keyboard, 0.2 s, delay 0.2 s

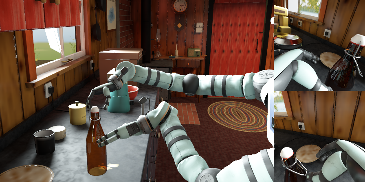R -146 320 992, -4 69 -72, -100 0 5, 40, tips 13 13 104, 18 65 105, 3 66 105. L -92 390 874, -68 54 49, 58 0 81, 81, tips 13 10 103, 18 -89 104, 3 -90 105. Camera 543, 0 25 97, 100 0 0

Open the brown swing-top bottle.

R> f6 s5 L> a19 f15 w12
